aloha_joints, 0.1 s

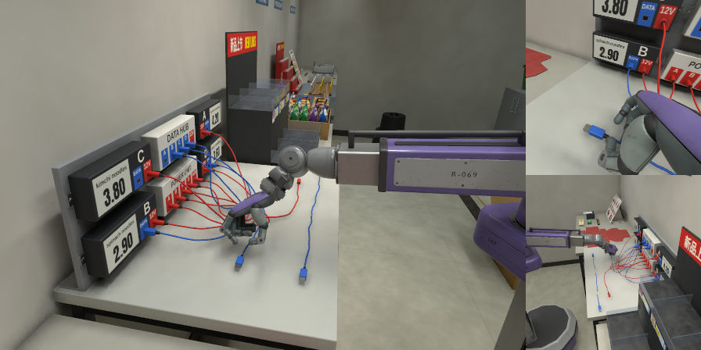R joints 29 84 69 32 -55 -9, 660 -199 882, 11 45 -89, 93 -36 -7, 9, tips 17 28 104, 18 67 105, 6 36 87, -9 31 78, -19 32 70. Torso joints 618. Base. Camera 763 487 1354, -19 -90 -39, -98 20 2
[0.498, 1.466, 0.069, 0.554, -0.958, -0.152, 0.09, 0.017, 0.028, 0.104, 0.018, 0.067, 0.105, 0.006, 0.036, 0.087, -0.009, 0.031, 0.078, -0.019, 0.032, 0.070, 0.618, 0.000, 0.000, 0.000]

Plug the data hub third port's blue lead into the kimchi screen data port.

[0.484, 1.449, 0.069, 0.554, -0.936, -0.149, 0.09, 0.018, 0.027, 0.104, 0.018, 0.067, 0.105, 0.006, 0.036, 0.087, -0.009, 0.031, 0.077, -0.018, 0.032, 0.071, 0.618, 0.000, 0.000, 0.000]
